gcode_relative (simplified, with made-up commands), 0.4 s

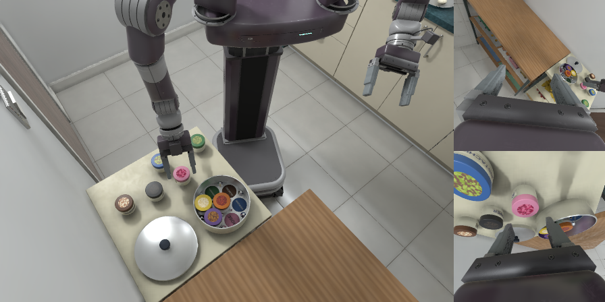R 416 -349 81, 54 5 -84, -9 100 0, 66. L 405 216 317, 76 -37 -53, -32 -93 18, 94. Base. Camera 846 -286 889, -51 9 -86, 16 99 1

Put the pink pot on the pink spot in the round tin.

T1 G91 G1 X-7.3 Y-3.3 Z-4.7
T2 G91 G1 X-0.2 Y-0.3 Z0.1
